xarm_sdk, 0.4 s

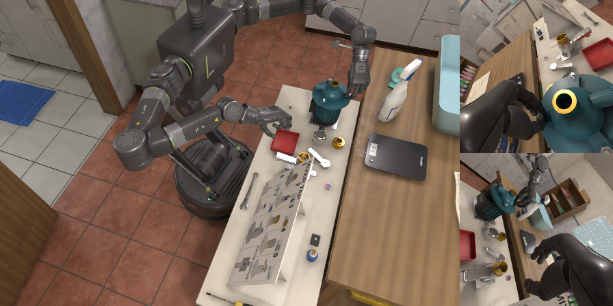R 435 -155 1064, 46 8 -88, 45 84 31, 35, tips 15 22 124, 23 72 126, 6 72 125, -10 40 66, -21 39 59. L 560 228 975, 0 0 -100, -45 89 0, 9, tips 14 -34 125, 24 -55 126, 6 -60 125, -10 -41 66, -22 -39 59. Base. Camera 708 -831 1976, -33 46 -82, 85 53 -4
right.set_servo_cartesian([435.5, -155.1, 1064.0, 160.7, 20.5, 144.5])
right.set_gripper_position(312)
right.move_thumb(15.1, 21.7, 124.3)
right.move_index(23.5, 72.0, 125.9)
right.move_middle(6.0, 71.9, 125.3)
right.move_ring(-9.8, 39.9, 66.4)
right.move_little(-20.8, 39.0, 59.4)
left.set_servo_cartesian([560.0, 228.4, 974.5, -179.9, -0.2, -153.3])
left.set_gripper_position(78)
left.move_thumb(14.3, -33.9, 124.9)
left.move_index(24.4, -55.1, 126.2)
left.move_middle(6.4, -60.5, 125.3)
left.move_ring(-10.1, -40.5, 65.9)
left.move_little(-21.8, -38.8, 59.1)
base.move(0.0, 0.0, 0.0)

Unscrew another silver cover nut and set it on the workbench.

right.set_servo_cartesian([435.6, -154.9, 1063.8, 160.7, 20.5, 144.5])
right.set_gripper_position(316)
right.move_thumb(15.3, 21.1, 124.5)
right.move_middle(6.0, 72.0, 125.3)
right.move_ring(-10.7, 40.0, 66.0)
right.move_little(-21.1, 38.3, 59.5)
left.set_servo_cartesian([560.4, 229.7, 974.0, -180.1, 0.0, -134.9])
left.set_gripper_position(0)
left.move_thumb(15.3, -41.5, 123.0)
left.move_index(23.2, -54.1, 124.1)
left.move_middle(6.5, -56.9, 124.0)
left.move_ring(-10.1, -41.1, 61.2)
left.move_little(-20.6, -40.1, 55.6)
